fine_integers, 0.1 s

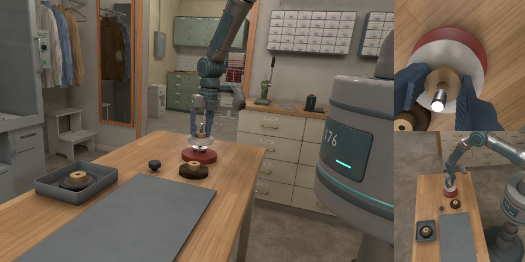R 363 -522 920, -1 0 -100, -99 -17 1, 38. Base. Camera 486 474 1202, -9 -96 -26, -100 7 7
36296,-52152,91957,23980,-20234,-72,3814,0,0,0

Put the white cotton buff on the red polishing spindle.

36259,-52049,90410,23966,-20236,2,2961,-12,9,0
